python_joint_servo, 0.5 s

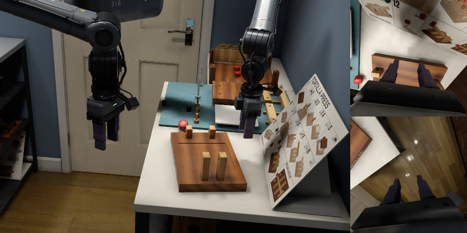R joints 100 63 -116 117 -73 -3 -57, 401 -332 199, 0 0 -100, 34 -94 0, 44. L joints 91 22 -120 89 -61 2 29, 496 138 115, 0 0 -100, 79 -61 0, 50. Torso joints 687. Base. Camera 1207 -884 759, -64 63 -45, 68 73 5
right.servo_j([1.753, 1.092, -2.020, 2.047, -1.277, -0.054, -0.992])
right.gripper.move(0.044)
left.servo_j([1.589, 0.390, -2.092, 1.550, -1.061, 0.028, 0.502])
left.gripper.move(0.050)
torso.move(0.687)
base.move(0.000, 0.000, 0.000)

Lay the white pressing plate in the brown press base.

right.servo_j([1.753, 1.090, -2.020, 2.047, -1.277, -0.055, -0.991])
left.servo_j([1.589, 0.391, -2.092, 1.550, -1.060, 0.028, 0.501])
base.move(-0.043, 0.113, 0.000)
